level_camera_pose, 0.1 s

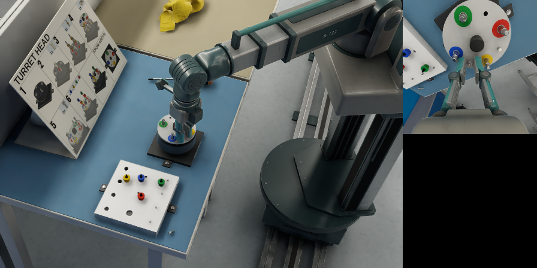R 33 1175 946, 0 100 0, 70 0 72, 14. Camera 2065, 5 78 63, 100 -7 0
R508794487500600500570500572014

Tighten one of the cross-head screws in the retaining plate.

R508794486500600500509500600014
